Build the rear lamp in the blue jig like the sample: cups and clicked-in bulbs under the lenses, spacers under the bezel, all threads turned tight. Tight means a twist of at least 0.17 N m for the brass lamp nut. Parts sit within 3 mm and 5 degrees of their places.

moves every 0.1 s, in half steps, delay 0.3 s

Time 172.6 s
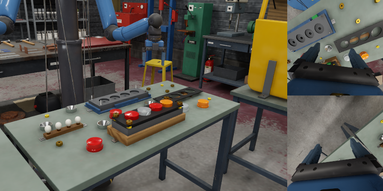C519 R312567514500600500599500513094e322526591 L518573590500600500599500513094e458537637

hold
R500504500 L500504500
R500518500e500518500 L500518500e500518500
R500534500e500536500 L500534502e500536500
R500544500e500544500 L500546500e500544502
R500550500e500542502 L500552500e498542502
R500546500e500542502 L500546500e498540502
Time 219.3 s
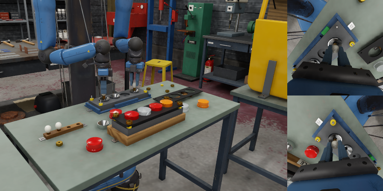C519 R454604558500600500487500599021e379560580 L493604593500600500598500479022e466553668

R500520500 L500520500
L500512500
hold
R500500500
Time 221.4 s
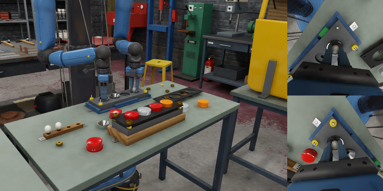C519 R454610558500600501487499599021e378561581 L493610593500600500598500478022e466554669

L500488500
R500496500 L500480502
L500488502
L500504500
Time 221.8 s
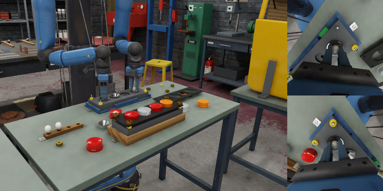C519 R454610558500600500487500599021e378560581 L493610593500600500598500479022e466553669

L500512500
L500514500
L500518500
L500522500
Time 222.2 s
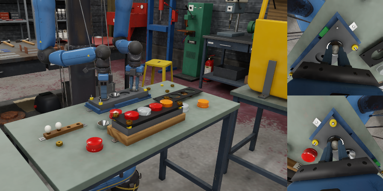C519 R454609558500600500487500599021e378560581 L492609593500600500598500478022e466553669

L500532502
L500540502
L500544502
hold
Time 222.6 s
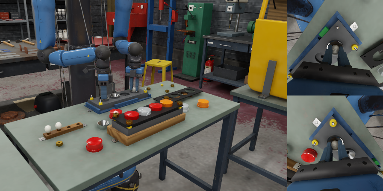C519 R454610558500600500487500599021e378560581 L492611593500600500598500478021e466553668

L502530502
L502518502
L502506502
L500494502
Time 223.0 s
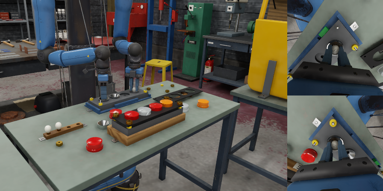C519 R454610558501600500487500599021e378560581 L492611593500600500598500478022e466553668

L500492502
hold
hold
hold
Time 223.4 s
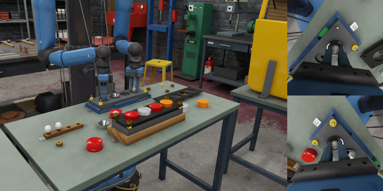C519 R454610558500600500487500599021e378560581 L492610593500600500598500479022e466553669

hold
hold
L500496500
hold
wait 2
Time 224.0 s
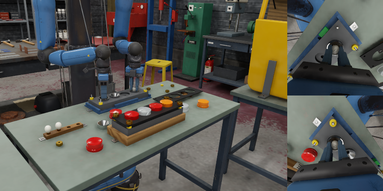C519 R454609558500600500487500599021e378560581 L492610593500600500598500479022e466553669

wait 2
R498488500
R498482500
R500490500
R500502500
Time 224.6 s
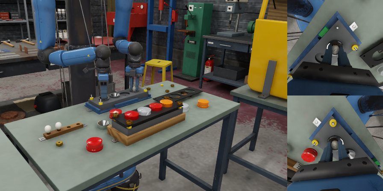C519 R454609558500600501487499599021e378560581 L492610593500600500598500478022e466553669

R498510500
R498514500
R498518500
R500522500
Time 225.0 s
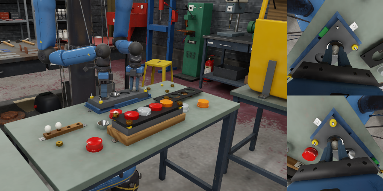C519 R454608558500600500487500599021e378560581 L492610593499600500598501479022e466553668

R500530500
R498538500
R498542500 L500494500
hold
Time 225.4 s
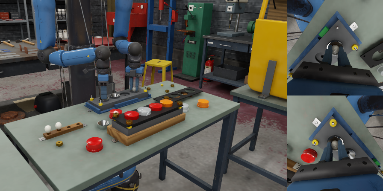C519 R454610558500600501487499599021e378560581 L492610593500600500598500478022e466553669

R498528500
R498516500
R498502500
R498492500
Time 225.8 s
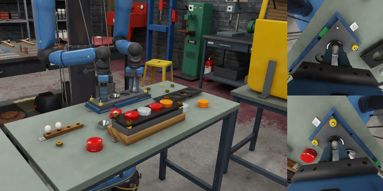C519 R454611558500600500487500599022e378560581 L492611593500600499598500478022e466553669

R498490500
hold
hold
hold
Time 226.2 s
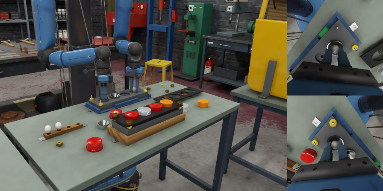C519 R454610558500600501487499599022e378560581 L492610593500600500598500478022e466553669

L500490502
L500482502
L500490500
L500504500
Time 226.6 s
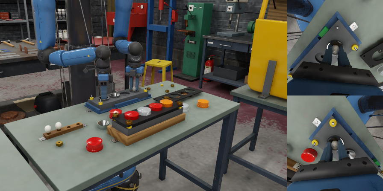C519 R454610558500600500487500599022e378560581 L492610593500600500598500478022e466553669

L500512500
L502514502
L502520502
L500526502
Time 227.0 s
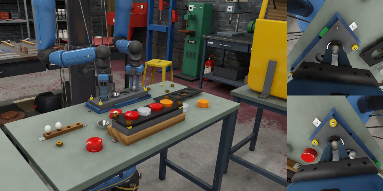C519 R454610558500600501487499599022e378560581 L492609593500600500598500478022e466553669

L500534502
L500544502
L502548502
R502500498500500500500 L502500498500500500500
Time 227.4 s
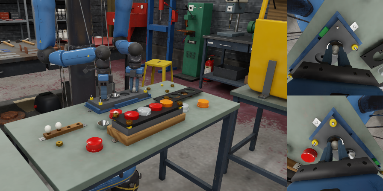C519 R454610558500600500487500599022e378560581 L492611593499600500598500479022e466553668

hold
L502502498
hold
R500496500500500500500 L500500500
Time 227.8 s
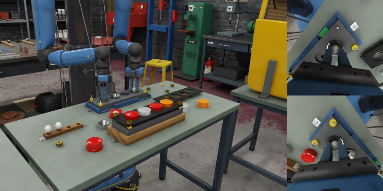C519 R454611558501600500487500599022e377560581 L492611593500600500598500479022e466553668

R500496500500500500513
R500496500500500502500 L502500502
R500496500
R500496500 L501500504
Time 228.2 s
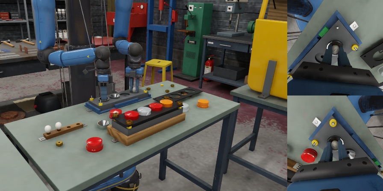C519 R454611558501600500487500599022e377560581 L493611593500600500598500478022e466553668

L502498502
L500494500
L500492500
L502490500
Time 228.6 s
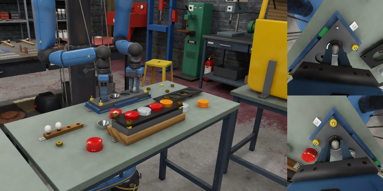C519 R454610558500600500487500599035e378560581 L493611593500600500598500479022e466553669

L502492500
hold
hold
hold
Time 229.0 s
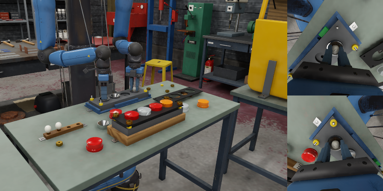C519 R454610558500600500487500599035e378560581 L493610593500600500598500478022e466553669

hold
L500500502
L500504502500500500513
hold
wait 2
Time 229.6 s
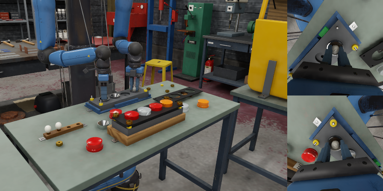C519 R454610558500600500487500599035e378560581 L493610593500600500598500478022e466553669

hold
hold
R500496500 L500498500
R500484500 L500484500
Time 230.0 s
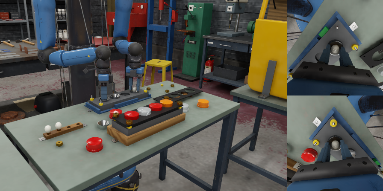C519 R454610558500600500487500599035e378560581 L493611593500600499598500478035e466553669

R501470494 L504466499
R500462467 L522446494
R502464439502500500540 L543436488500500500540
R504480417502500500540 L569454483502500500540
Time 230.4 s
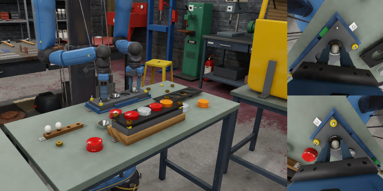C519 R454609558500600500487500599035e378560581 L493609593500600499598500478035e466553669

R505498405500500502540 L588478477502500500540
R505506401498500502540 L597494472500500500540
R505508401498500500533 L599500475500500500538
R505508403 L598504477
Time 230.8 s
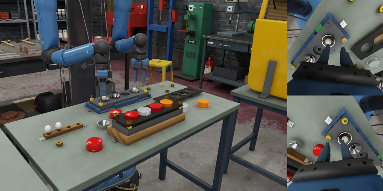C519 R455602546500600501487499599035e384561579 L502597591500600499598500478035e464556659

R505508403 L599508475
R505508403 L597510474
R503510403 L597512474
R505510403 L597516474
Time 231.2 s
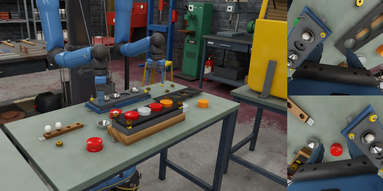C519 R456603524500600501487499599075e394560572 L524597585499600499598501478076e471560642

R505510403 L597518474
R505512403 L597520474
R505512405 L595520474
R503512405 L593524476
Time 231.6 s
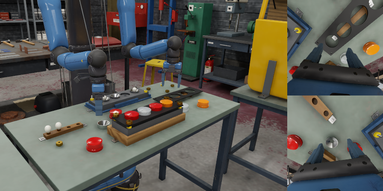C519 R457605502500600501487499599076e403557560 L545600580499600499598501478076e485560629

R503514405 L593526476
R504514407 L591528475
R505514413 L586528476
R503510433 L565522482
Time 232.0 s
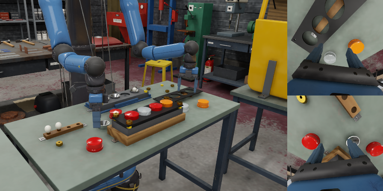C519 R457608481500600501487499599076e410551545 L567605574499600500598501478076e502556619

R502506458 L539516489
R502502482 L515508495
R499498496
hold
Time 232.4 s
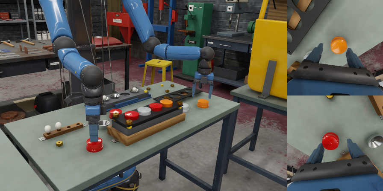C519 R458612462500600501487499599076e417540529 L585610569499600500598501478076e517548611

R500500502
hold
hold
hold
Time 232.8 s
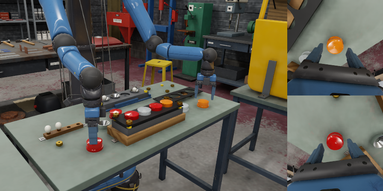C519 R458612459500600500487500599076e418537526 L587611569500600499598500478076e519547610

hold
hold
hold
R502512498 L500514500
